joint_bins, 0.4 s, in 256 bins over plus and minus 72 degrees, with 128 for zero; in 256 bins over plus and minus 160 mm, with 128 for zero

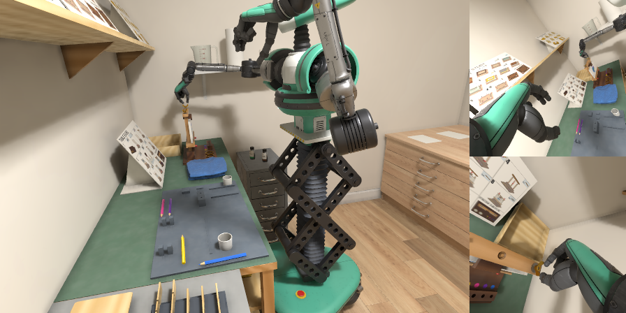R joints 97 80 -88 71 64 -68 5, 484 -668 1089, -21 -33 -92, 94 -32 -10, 6, tips 15 32 124, 15 61 126, 6 44 75, -10 40 66, -21 40 60. L joints 29 58 41 121 117 -98 -8, 301 303 1325, 30 -40 -87, -51 71 -50, 57, tips 15 -11 124, 23 -83 126, 6 -82 126, -10 -40 66, -21 -39 59. Torso joints 321. Base. Camera 488 1039 1315, -16 -93 -34, -98 19 -8

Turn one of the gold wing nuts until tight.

122 142 132 129 178 151 31 15 128 128 128 128 128 128 128 128 128 128 128 128 128 128 128 128 128 128 128 128 128 128 151 128 128 128 128 128 128 128 128 128 128 128 128 128 128 128 128 128 128 128
